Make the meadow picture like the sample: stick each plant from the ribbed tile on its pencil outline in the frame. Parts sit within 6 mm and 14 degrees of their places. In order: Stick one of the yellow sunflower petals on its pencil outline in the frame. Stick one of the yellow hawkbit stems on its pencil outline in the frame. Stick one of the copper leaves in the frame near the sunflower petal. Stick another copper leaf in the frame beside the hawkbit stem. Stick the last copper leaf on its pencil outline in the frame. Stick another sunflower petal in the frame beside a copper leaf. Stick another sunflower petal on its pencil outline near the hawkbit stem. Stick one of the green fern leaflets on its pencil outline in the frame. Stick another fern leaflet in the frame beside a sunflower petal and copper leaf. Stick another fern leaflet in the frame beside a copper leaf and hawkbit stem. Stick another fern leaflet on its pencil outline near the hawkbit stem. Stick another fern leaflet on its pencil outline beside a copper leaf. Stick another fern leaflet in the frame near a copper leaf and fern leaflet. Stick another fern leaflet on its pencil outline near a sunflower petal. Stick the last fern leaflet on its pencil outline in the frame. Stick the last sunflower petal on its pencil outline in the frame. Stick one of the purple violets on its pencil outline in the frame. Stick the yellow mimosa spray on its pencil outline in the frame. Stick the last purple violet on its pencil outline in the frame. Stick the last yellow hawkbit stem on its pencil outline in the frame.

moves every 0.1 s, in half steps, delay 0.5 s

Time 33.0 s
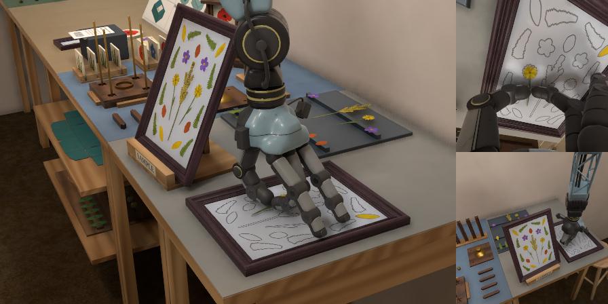C525 R516631486505600494569492428002t500485658i530615665m500509660r470617663e465456497

Ri500504497m500502500
Ri500502498
R507498495
R512498490i500501499
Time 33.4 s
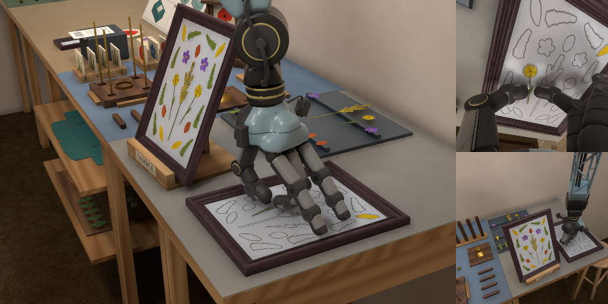C525 R516630486505600494569492428014t500479658i530619662m500517660r470621660e465456497

R516500487i500504496r500501499
R514502487
R509504492
R504506497
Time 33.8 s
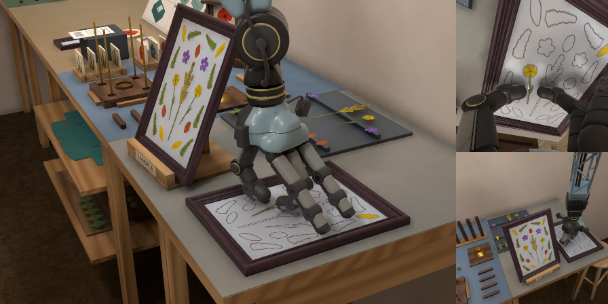C525 R516630486505600494569492428018t500478658i530623658m500519660r470624657e465456497

R500506500
hold
hold
R500494502
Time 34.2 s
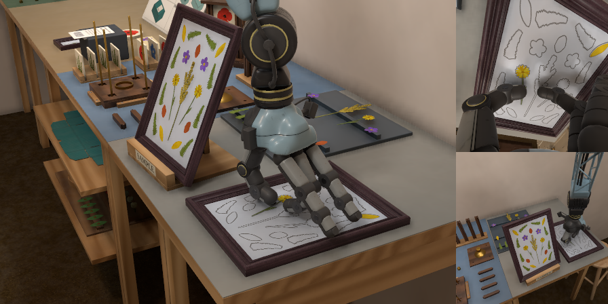C525 R519630483505600494569492428018t500478658i530622659m500520660r470625657e466457495

R503484506t500499501
R508470521500504500500
R515462538500506500500
R525464558500510502500
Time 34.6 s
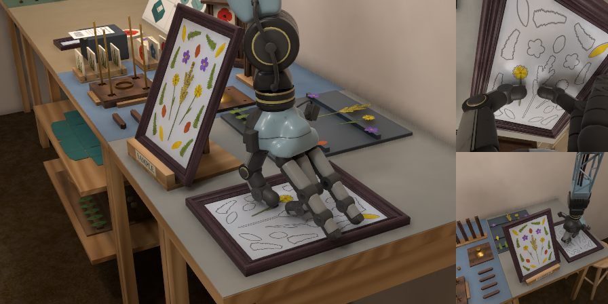C525 R520631483505600494569492428017t500479657i530622660m500520660r470625657e466458495

R532468575502514502500
R536474585502516502500
R536480587502516502500
R538486587502516502500
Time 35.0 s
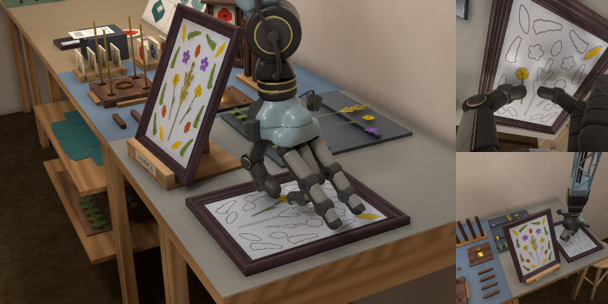C525 R521625488505600494567492427018t500478658i530622660m500520660r470625657e463455499

R538492587504516501500
R536494587504518501500
R536498587502516502500
R536506585502514502500
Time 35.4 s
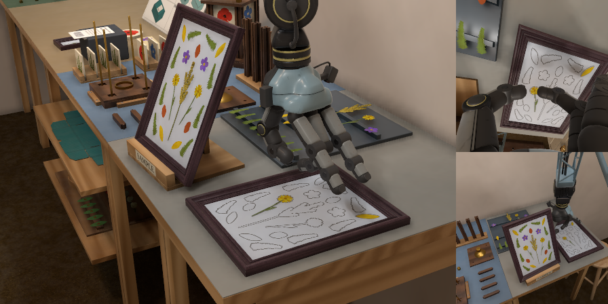C525 R528619505503600496558495419018t500478658i530622660m500520660r470625657e460455511

R535512579504512501500
R525520560504510499500
R517526540
R508522521500502500500
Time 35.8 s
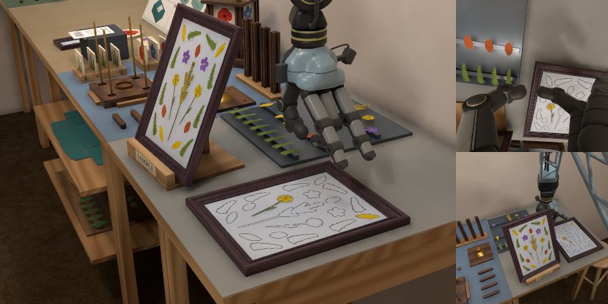C525 R536618524501600498548497412018t500478658i530622660m500520660r470625657e460461522

R503516508
hold
R500502498502500498500
hold
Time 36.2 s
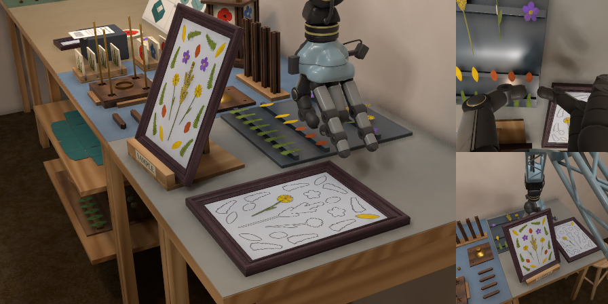C525 R542622538500600499541499409018t500478658i530622660m500520660r470625657e462470529

hold
R502510498500502500500
R504522497500504500500
R504522497
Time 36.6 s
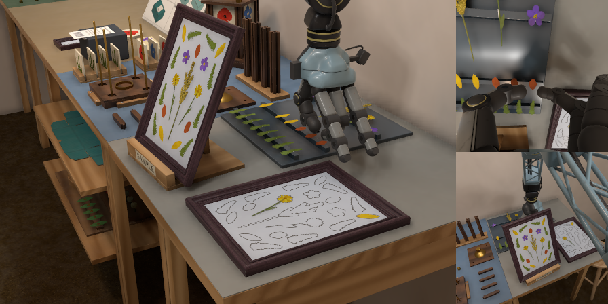C525 R542624539500600499541499409018t500478658i530622660m500520660r470625657e463472529

R502514500500502500500
R500506500
hold
hold
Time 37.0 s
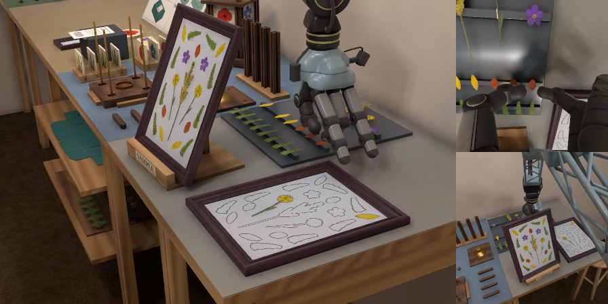C525 R543626539500600499540499408018t500478658i530622660m500520660r470625657e464473529

Rt500503500i500503497m500496500
Rt500505500m500495500
Rm500495500
Rt500504500m500495500
Rt500503500m500495500
Rt500499500i500503497m500499499r500498501
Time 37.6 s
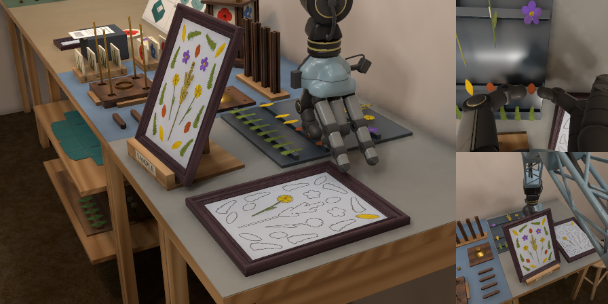C525 R543628539500600500539499408018t500478658i530622660m500519660r470625657e464474530

Ri500502498r500496503
R498502500i500501499r500495504
R498500500t500501500i500501499m500498500r500497503
R500498500r500497503
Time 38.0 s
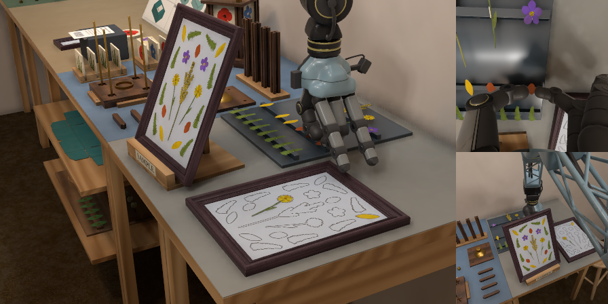C525 R543628539500600500539499408009t500482658i530621660m500515660r470625657e464474530

R500496500
R500492500m500498499r500498502
R500486500
R500482498
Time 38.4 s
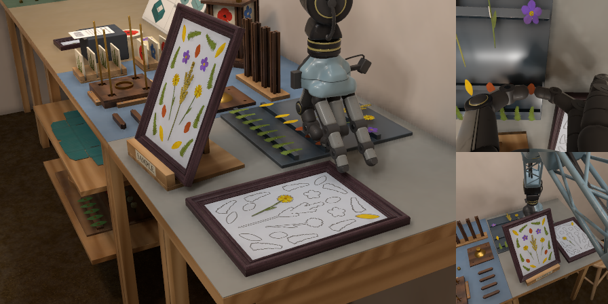C525 R543628539500600499539499408009t500482657i530619662m500514660r470620660e464474530

R499476486
R500470467
R498468443498500500500
R496472423496500499500
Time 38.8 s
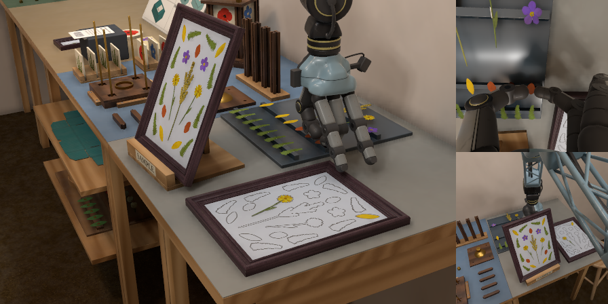C525 R543626539500600499539499408009t500482658i530618663m500514660r470618662e464473530

R496478411494498499500
R495486405494498499500
R495496403494500499500
R495502405493500497500
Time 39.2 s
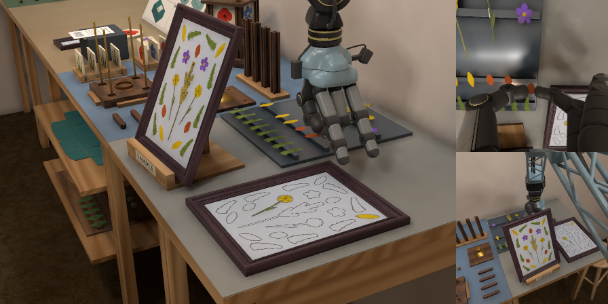C525 R543621532501600499539499408008t500482658i530618663m500514660r470618663e462468526

R496508409
R494518414496498499500
R497530427496500499500
R497538452496500499500
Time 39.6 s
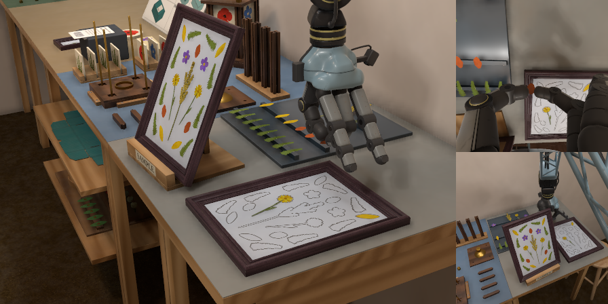C525 R542617512502600495539494408009t500482658i530618663m500514660r470618663e463463518

R498532476
R500522490
R500512498
R500504500
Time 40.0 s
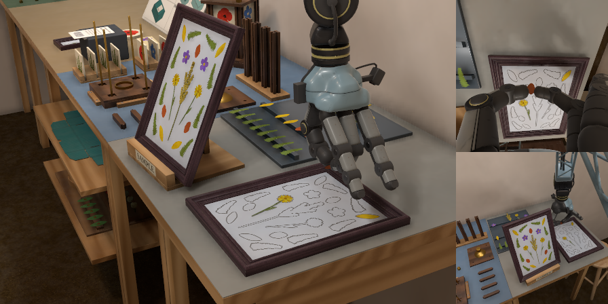C525 R541621493504600492540491409009t500482658i530618663m500514660r470618663e466463511

hold
hold
R500508500500502500500
R500516502500506498500
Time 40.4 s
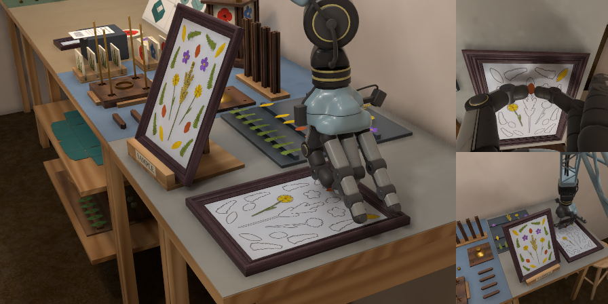C525 R541627490504599491540490409009t500482658i530618663m500514660r470618663e469467510

R500518502
R500512500
hold
hold
hold
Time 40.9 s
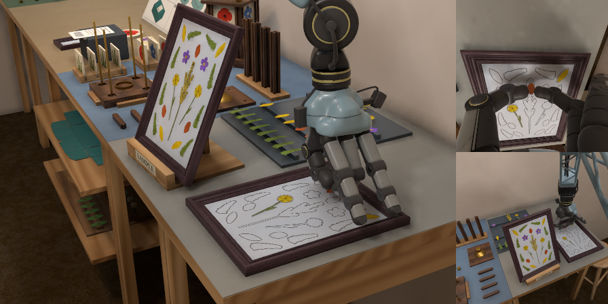C525 R541628490504599490539490408009t500482658i530618663m500514660r470618663e469468510

R500502500i500501499m500499500
Rt500501500i500501500m500499500
R500500500t500499500m500501500
R500496498i500501499
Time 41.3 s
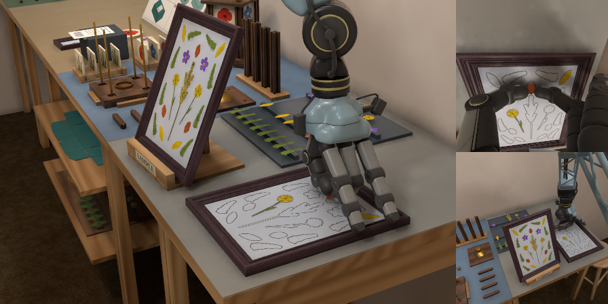C525 R541630490505599490537489408009t500482658i530618663m500514660r470618663e470469510

R502496489502500502500t500498500i500500501m500502500
R505498481505500503500t500496500i500504497m500505500r500503497
R508500478507500503500t500497500i500505496r500505496
R509502480507500503500i500505496r500505495
R504506489504500501500i500504496r500504497
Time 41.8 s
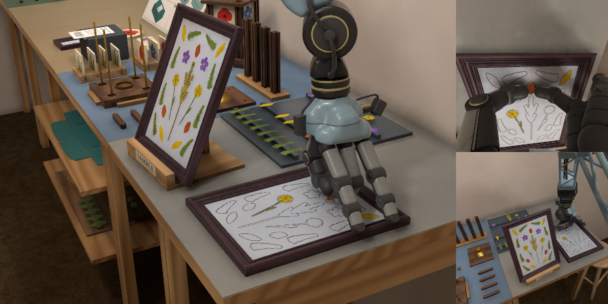C525 R541630490505599490537489408009t500482658i530618663m500514660r470618663e470469510

R501510496
R500506500r500504496
hold
hold
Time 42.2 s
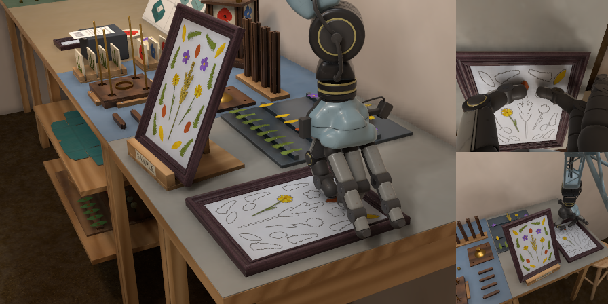C525 R543630486502600494538494408017t500479658i530622660m500519660r470623659e472469504

R500504500r500504496
R500506500
hold
hold
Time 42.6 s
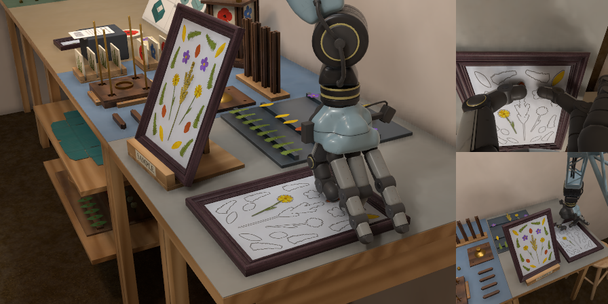C525 R543631485502600495538494408017t500479657i530624657m500519660r470622660e473470502

R500496500t500499502
R499486506
R498472523500500500500
R498462543t500500499
R496462566t500500499
R495466584502498502500
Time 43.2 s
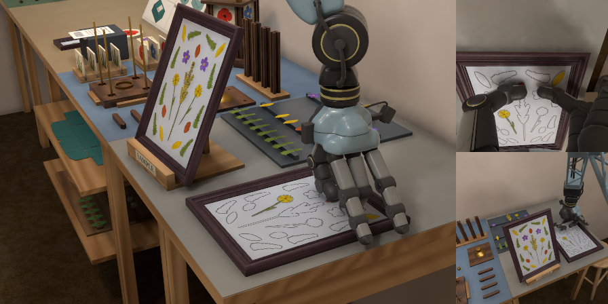C525 R543631485502600495538495408017t500478658i530624657m500519660r470621660e473470502

R495472594
R495478596502498502500
R494486599502498502500
R496490598502498502500
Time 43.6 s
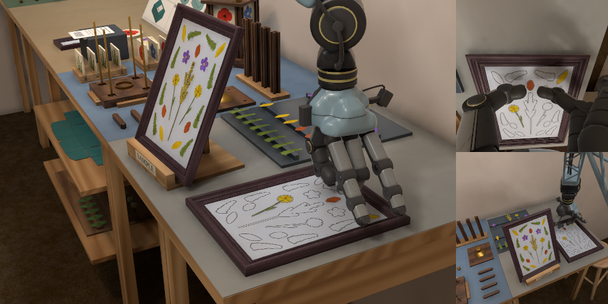C525 R542624494502600495538495408018t500478658i530624657m500519660r470621660e468465508

R495492596502498502500
R495496596502498500500
R493504595502498500500
R494512589502498502500
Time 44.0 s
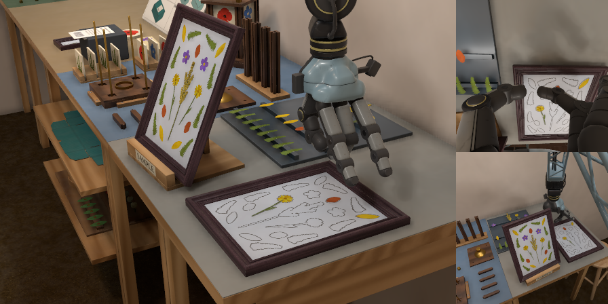C525 R541619515501600497539497408018t500478658i530624657m500519660r470621660e463463518

R497520570502498502500
R498524547
R498522525
R499516508
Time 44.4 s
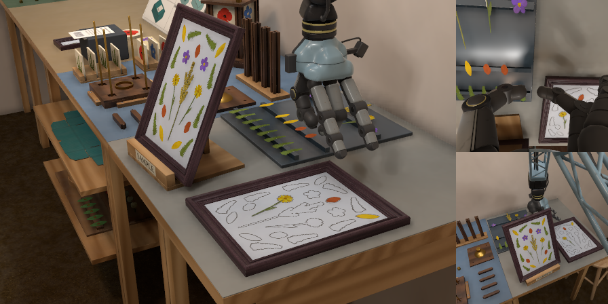C525 R539618536501600498540498409018t500478658i530624657m500519660r470621660e459466529

hold
R500502498
hold
hold
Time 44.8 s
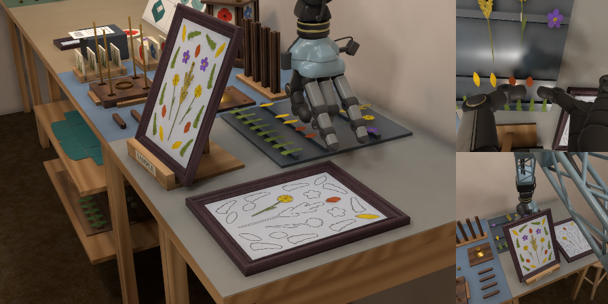C525 R539623548500600499541499409018t500478658i530624657m500519660r470621660e459471534

R500512500500504500500
R502522500500506500500
R502522500500504500500
R502514500
hold
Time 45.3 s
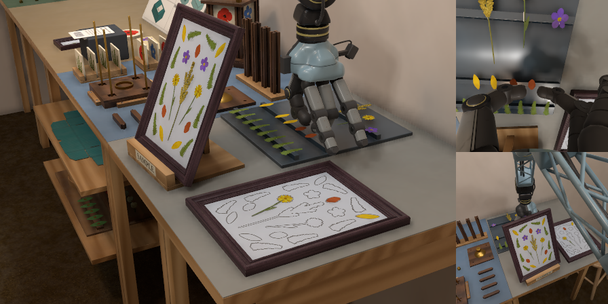C525 R539624548500600499541499409018t500478658i530624657m500519660r470621660e460471534

R500502500
hold
Rm500501500
Rt500501500m500498500r500503497
